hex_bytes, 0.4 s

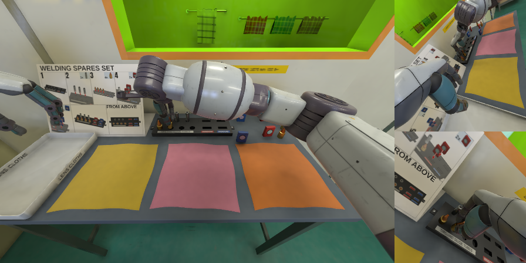R -127 328 475, 7 99 8, -6 -7 100, 7, tips 21 42 153, 30 68 154, 6 70 155. L -446 218 294, 0 100 0, -75 0 -66, 50, tips 21 -23 153, 30 -93 155, 5 -93 154. Base. Head 0 40. Camera 400, 0 64 76, 100 0 0

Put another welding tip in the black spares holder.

80D8098277A677D7FFFFF800800800800800800800800800800800800800800800947800800800800800800800800800800800800800800
